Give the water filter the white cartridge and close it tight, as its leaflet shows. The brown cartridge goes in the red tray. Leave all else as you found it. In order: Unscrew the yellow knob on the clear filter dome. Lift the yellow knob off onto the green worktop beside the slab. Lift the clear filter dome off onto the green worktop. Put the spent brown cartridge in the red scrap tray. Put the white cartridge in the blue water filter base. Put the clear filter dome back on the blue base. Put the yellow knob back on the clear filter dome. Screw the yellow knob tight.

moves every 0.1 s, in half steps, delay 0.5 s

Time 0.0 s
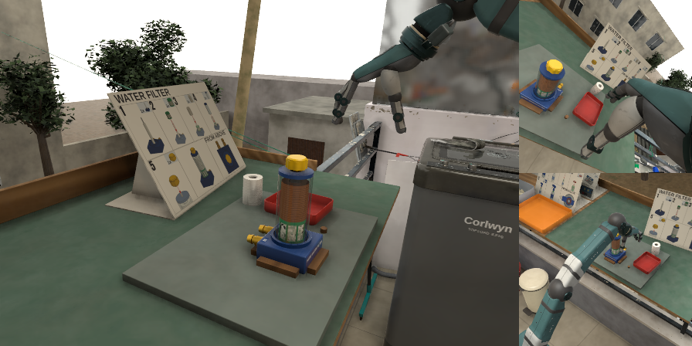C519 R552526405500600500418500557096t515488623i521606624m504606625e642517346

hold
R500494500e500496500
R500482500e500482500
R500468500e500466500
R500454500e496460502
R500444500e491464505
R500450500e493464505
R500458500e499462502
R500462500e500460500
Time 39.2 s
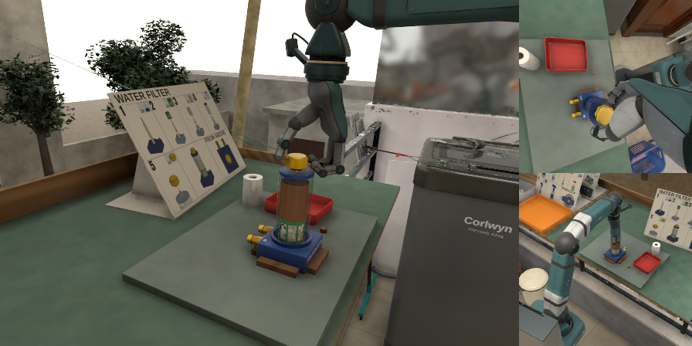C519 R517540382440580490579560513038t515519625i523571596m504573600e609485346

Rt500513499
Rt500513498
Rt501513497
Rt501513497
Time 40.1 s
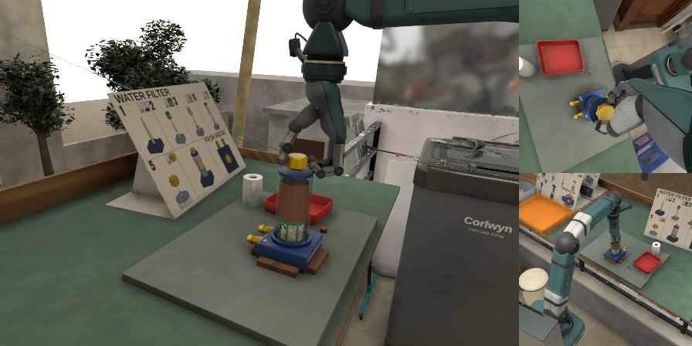C519 R517540382440580495579560507027t514531624i523571596m504574600e609486346

R502502501498486499500
R500502500498470499500
R499502502500444500500
R499502502500422500500
R499502502500408500500
R499502502500402500500
R499502502500400500500
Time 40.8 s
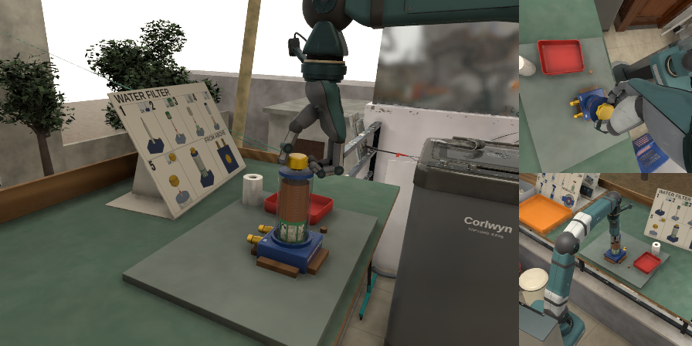C519 R517540382440580493579560510026t514532625i523572596m504575600e609486346

R499502502500398500500
R499502502500396500500
R499502502500396500500
R499502502500394500500
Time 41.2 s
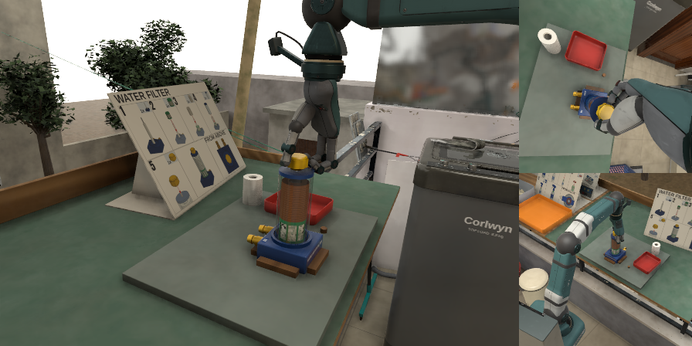C519 R517540381452580464564560548026t514532625i523572596m504575600e608486348

R500502500500394500500
R500502500499394502500
R500502500500392503500
R498502499500390500500
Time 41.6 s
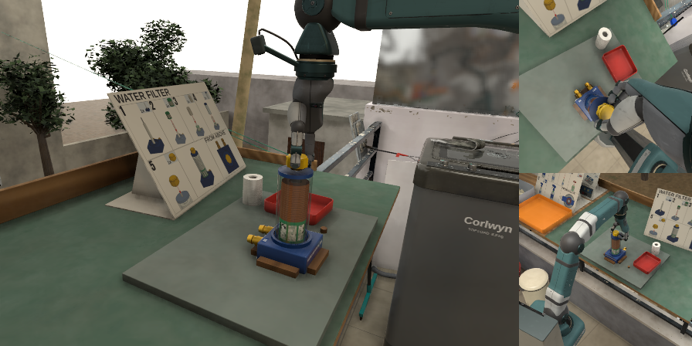C519 R518540380490580440514560579026t514533625i523572596m504575600e604489351

R500502500500390500500
R500502500500390500500
R500502500500388500500
R500502500500388500500
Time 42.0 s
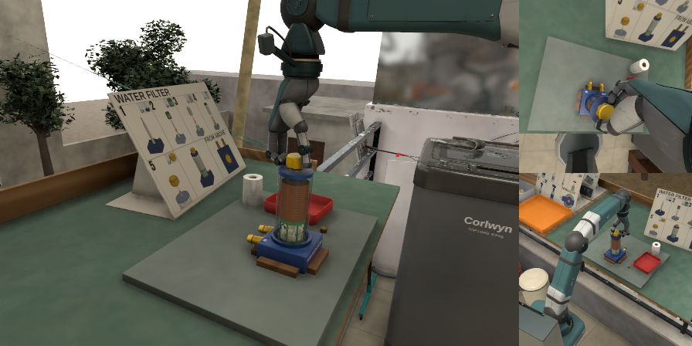C519 R520540380535580451454561565026t514533625i523572596m504575600e599492353

R500502500500390500500
R500502500500390500500
R500502500500390500500
R500502500500392500500
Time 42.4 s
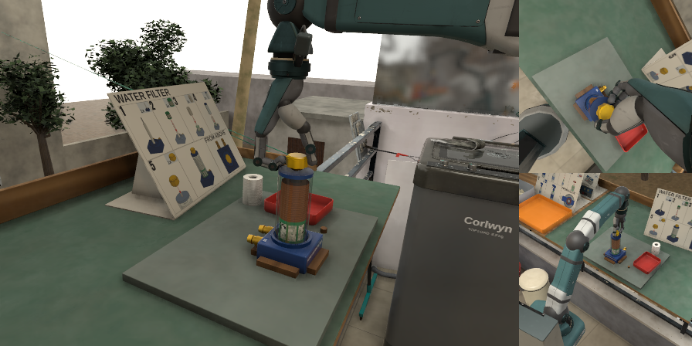C519 R521540381558580485422560519026t514533625i523572596m504575600e595494353

R500502500500392500500
R500502500500392500500
R500502500501394498500
R502502501501400498500
